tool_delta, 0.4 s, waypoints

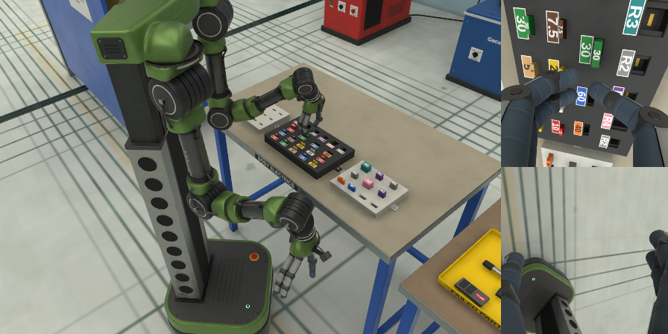R 60 1003 650, -19 89 -42, -64 -43 -63, 126, tips 0 -75 146, 12 74 147, -12 74 147. L 162 996 1322, -13 99 -10, 79 16 59, 10, tips 0 13 142, 12 -14 146, -12 -14 146. Base. Camera 1080, -5 66 75, 100 7 0

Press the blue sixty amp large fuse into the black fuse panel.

R500499501i500500500m500500500 L343463507494500500508t500505503i500498500m500498500 B500500500
